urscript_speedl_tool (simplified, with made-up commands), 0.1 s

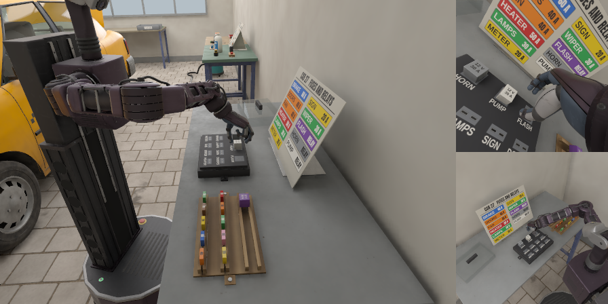R 29 433 810, 0 100 -1, 100 0 5, 40, tips 12 13 104, 20 65 105, 5 65 105, -8 34 55, -18 33 50. Base. Camera 526, -1 51 86, 100 2 0

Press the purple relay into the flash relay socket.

speedl(in_tool([-0.215, -0.009, -0.004, 0.00, 0.00, 0.00]), a=5)
rq_move(129)
set_thumb([0.000, 0.000, 0.000])
set_index([0.000, 0.000, 0.000])
set_middle([0.000, 0.000, 0.000])
set_ring([0.000, 0.000, 0.000])
set_little([0.000, 0.000, 0.000])
set_base([0.000, 0.000, 0.00])
